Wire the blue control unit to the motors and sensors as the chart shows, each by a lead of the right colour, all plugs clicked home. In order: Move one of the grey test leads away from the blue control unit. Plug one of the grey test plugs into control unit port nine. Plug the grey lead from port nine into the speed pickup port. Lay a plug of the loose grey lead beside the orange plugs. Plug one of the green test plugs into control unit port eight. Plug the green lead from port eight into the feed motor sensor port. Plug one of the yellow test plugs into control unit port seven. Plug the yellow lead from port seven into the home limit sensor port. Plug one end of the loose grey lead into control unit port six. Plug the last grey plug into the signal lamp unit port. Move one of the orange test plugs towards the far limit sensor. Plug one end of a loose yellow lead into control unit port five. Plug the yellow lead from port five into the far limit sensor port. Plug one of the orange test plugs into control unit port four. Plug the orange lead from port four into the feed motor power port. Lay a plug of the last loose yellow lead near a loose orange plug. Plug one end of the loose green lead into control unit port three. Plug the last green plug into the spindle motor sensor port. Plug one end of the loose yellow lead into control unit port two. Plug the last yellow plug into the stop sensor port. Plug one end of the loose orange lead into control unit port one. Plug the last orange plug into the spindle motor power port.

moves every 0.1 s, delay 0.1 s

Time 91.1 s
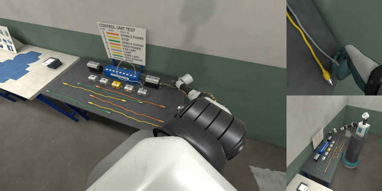C556 R595682406521598499505500600002t517535605i520559607m506543564r491540557l479540552e577603308 E460555

hold
R499497499500499499500
R500495499500497497500r500502499l500501499
R500492499499495494500
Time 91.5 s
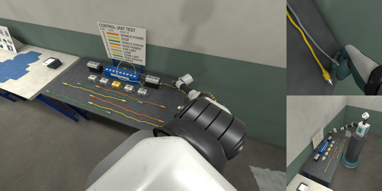C556 R595682407522598499504500600002t517534605i519559607m506544563r490541557l479540552e577603308 E460555

R500488499499493490500
R500485500499492487500
R500485500499491486500
R500484500499490486500
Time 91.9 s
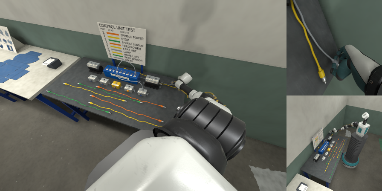C556 R596677407539592501492502600002t517534605i519559607m506544563r490543556l478541551e579602307 E460555

R500483500499490486500
R499483500500491487500
R498485500500493489500
R498488500500494491500
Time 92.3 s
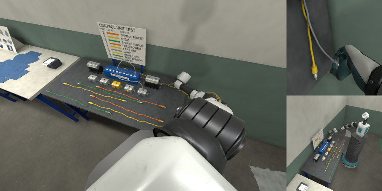C556 R597671408553584506481505598002t517534605i519559607m506544563r490543556l478541551e582600306 E460555

R499492500500496494500
hold
hold
hold
R497498492
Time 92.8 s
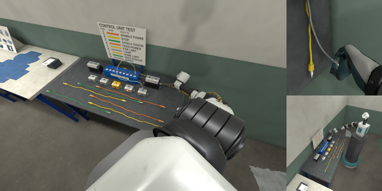C556 R597669408559580508477507597002t517534605i519559607m506544563r490543556l478541551e583600305 E460555

R494498484
R493498477
R491497475t504518490i503482489m500501500
R489494479501500500500t505520488i504480487
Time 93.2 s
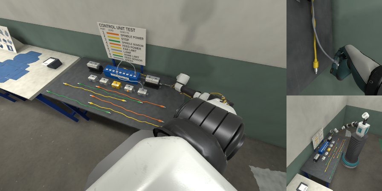C556 R595669402559580508477507597002t517534605i519559607m506544563r490543556l478541551e588597302 E460555

R487488487502500500500t505522486i504479485
R484478503503500498500
R481469518505500497500
R479463527506500497500
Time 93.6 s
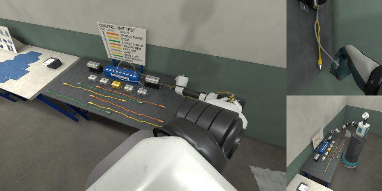C556 R590664398560579511477504597003t519534605i519558607m506545563r490543556l478541551e593591300 E460555

R479460529507500497500
R479457529507500497500
R480458526506500497500
R481456525507501497500
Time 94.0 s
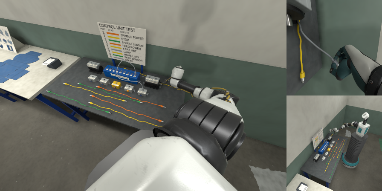C556 R582648410563575518477496597002t519535605i519558607m506545563r490543556l478541551e589592306 E460555

R481454524507501497500
R482454522506501498500
R482452522506502498500
R483451520506503497500
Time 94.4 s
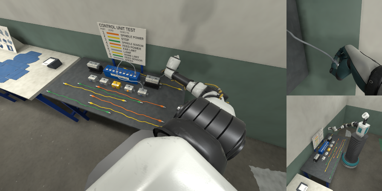C556 R574627422566571525478487597002t519535605i519558607m506545563r490543556l478541551e579595315 E460555

R484451517506503498500
R485450515506503498500
R486450514505503498500
R487448512505503498500
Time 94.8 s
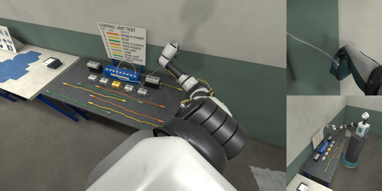C556 R568606430570566527482480596002t519535605i519558607m506545563r490543556l478541551e567596323 E460555

R488447509505503499500
R489445507505504499500
R490445505504504499500
R491445503504504500500
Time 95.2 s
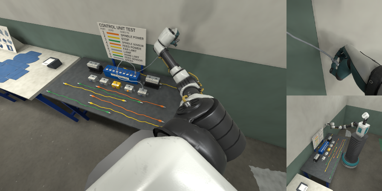C556 R563584434572564527487474596002t519535605i519558607m506545563r490543556l478541551e554592332 E460555

R492445501504505500500
R494445498503505501500
R495445495503504501500
R497444492503504501500
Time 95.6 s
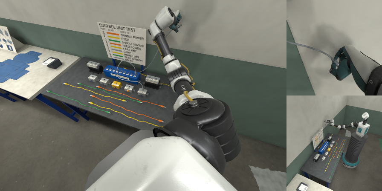C556 R561562435573563525494469595002t519535605i519558607m506545563r490543556l478541551e543583339 E460555

R497444490503505502500
R498445487502505502500
R499445484502504503500
R501447481502504503500
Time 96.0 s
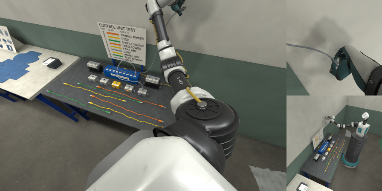C556 R560542432573564523500466594002t519535605i519558607m506545563r490543556l478541551e534574344 E460555

R503448478502504504500
R505449475501504504500
R506450473501503504500
R507452470500503505500
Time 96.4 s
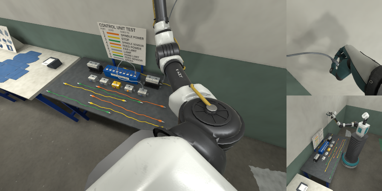C556 R561518422570568520508464593002t519535605i519558607m506545563r490543556l478541551e526555347 E460555

R508454467500503506500
R509458464500502506500
R510461463501502506500
R510466466500501505500
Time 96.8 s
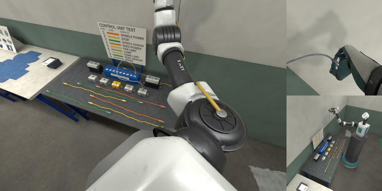C556 R565500408565574518514465593002t519535605i519558607m506545563r490543556l478541551e523540347 E460555

R508473472500501504500
R504485483
R501494493500500501500
hold
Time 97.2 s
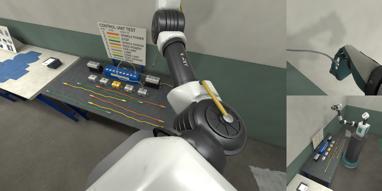C556 R567492399561577517517466592002t519535605i519558607m506545563r490543556l478541551e522534346 E460555

hold
hold
hold
R500498496t503521487
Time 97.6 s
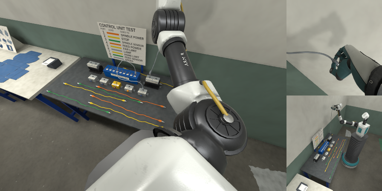C556 R567492399561577517517466592002t519535605i519558607m506545563r490543556l478541551e522534345 E460555

hold
hold
hold
hold
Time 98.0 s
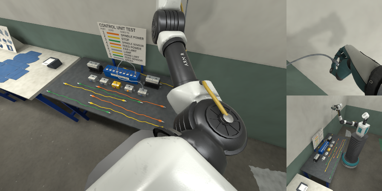C556 R567492399561577517517466592002t518535605i519558607m506545563r490543556l478541551e522534346 E460555

hold
hold
hold
hold
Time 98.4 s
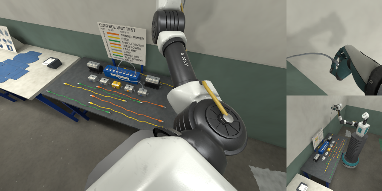C556 R567492399561577517517466592002t518535605i519558607m506545563r490543556l478541551e522534346 E460555

R491498489503499500500
R481498481506497500500
R470498472509496500500
R465497467510495500500
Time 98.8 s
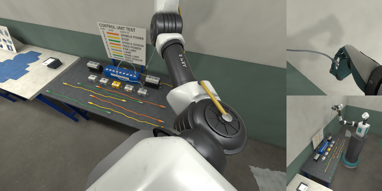C556 R562492395561576523514460591002t518535605i519558607m506545563r490543556l478541551e518539346 E460555

R462498464511495500500
R463498463511495500500
R463499464511495500500
R462499464511494500500
